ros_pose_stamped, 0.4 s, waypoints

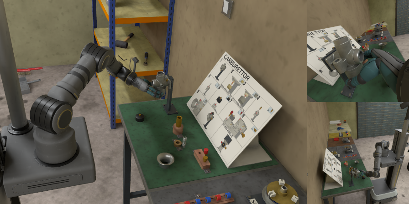R 517 304 118, 89 -1 -45, 0 -100 1, 66, tips 12 0 104, 20 79 105, 5 79 106. Base. Camera 89 -865 903, 27 78 -56, 95 -29 6
pose: {position: {x: 0.5171, y: 0.3045, z: 0.1182}, orientation: {x: 0.852, y: 0.002, z: 0.524, w: 0.007}}
gripper: {position: 0.0664}
thumb: {thumb_x: 0.0123, thumb_y: -0.0004, thumb_z: 0.1042}
index: {index_x: 0.0199, index_y: 0.0786, index_z: 0.1055}
middle: {middle_x: 0.0051, middle_y: 0.0785, middle_z: 0.1056}
base: {forward: 0.0000, left: 0.0000, turn_left: 0.000}

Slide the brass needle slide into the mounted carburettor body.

pose: {position: {x: 0.4683, y: 0.2960, z: 0.1100}, orientation: {x: 0.857, y: -0.069, z: 0.510, w: -0.006}}
gripper: {position: 0.0539}
thumb: {thumb_x: 0.0123, thumb_y: 0.0096, thumb_z: 0.1042}
index: {index_x: 0.0199, index_y: 0.0706, index_z: 0.1055}
middle: {middle_x: 0.0051, middle_y: 0.0705, middle_z: 0.1056}
